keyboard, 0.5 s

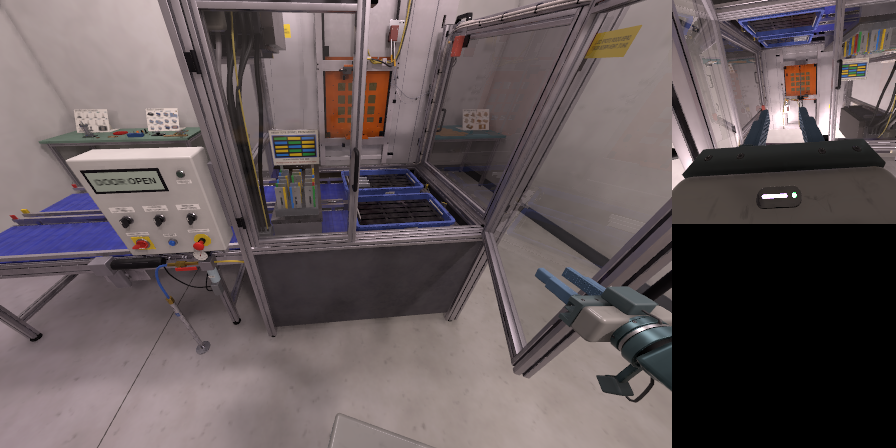R 416 322 286, 0 15 99, -100 1 -1, 42. Base. Head 16 35. Camera 1615, 0 58 81, 100 0 0

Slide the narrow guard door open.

> a86 f6 w119 i3 q1
